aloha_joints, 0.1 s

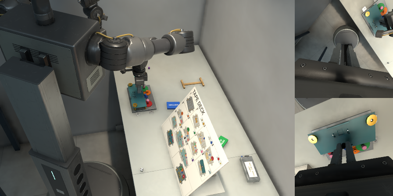R joints 73 32 -113 113 -65 -25 49, 389 -217 79, 0 0 -100, 87 49 0, 11. L joints 109 -2 -105 119 -67 10 10, 372 5 314, 0 0 -100, -34 -94 0, 19. Torso joints 930. Base. Camera -689 -696 1231, 65 26 -72, 38 -93 1
[1.909, -0.031, -1.834, 2.075, -1.172, 0.172, 0.178, 0.17, 1.282, 0.551, -1.968, 1.965, -1.140, -0.433, 0.862, 0.10, 0.930, 0.000, 0.000, 0.000]

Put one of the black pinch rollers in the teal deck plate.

[1.907, -0.035, -1.835, 2.073, -1.172, 0.170, 0.180, 0.17, 1.288, 0.458, -1.980, 1.943, -1.146, -0.427, 0.877, 0.00, 0.931, 0.000, 0.000, 0.000]
